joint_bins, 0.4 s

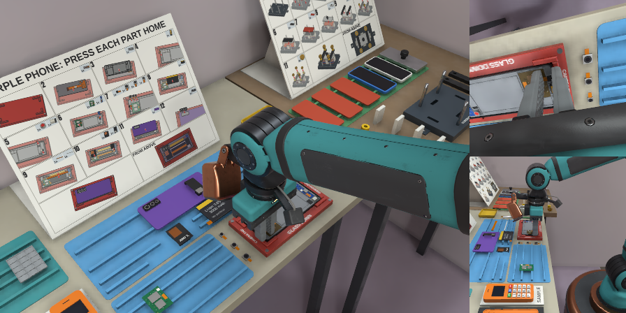R joints 22 -14 127 -4 67 1, 449 -172 22, -2 -5 -100, 36 93 -6, 12. Camera 264 336 702, 32 -66 -68, -90 -44 0

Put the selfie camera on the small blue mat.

128 128 128 128 128 128 21
